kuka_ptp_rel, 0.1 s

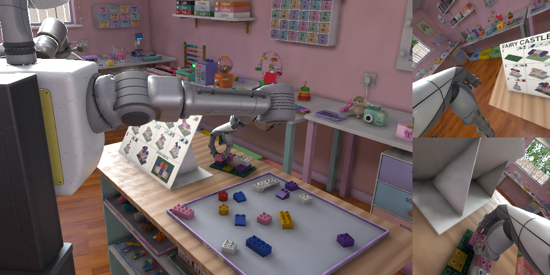R joints 46 75 -69 75 -49 47 105, 611 -410 49, 0 0 -100, 50 87 0, 25, tips 15 30 133, 26 71 135, 7 71 135, -11 46 60. L joints 77 55 -56 137 62 -102 92, 552 107 315, 0 0 -100, -100 0 0, 104, tips 9 10 133, 25 -112 135, 6 -113 135, -11 -113 131. Torso joints 715. Base. Camera -726 -490 634, 93 10 -36, 10 -99 0

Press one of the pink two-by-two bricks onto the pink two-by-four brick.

R: PTP_REL {A1 -0.30, A2 -0.41, A3 -0.01, A4 -0.43, A5 0.07, A6 -0.17, A7 -0.41}
R: GRIP(10.1)
L: PTP_REL {A1 0.00, A2 -0.04, A3 -0.03, A4 -0.08, A5 -0.02, A6 0.02, A7 -0.04}
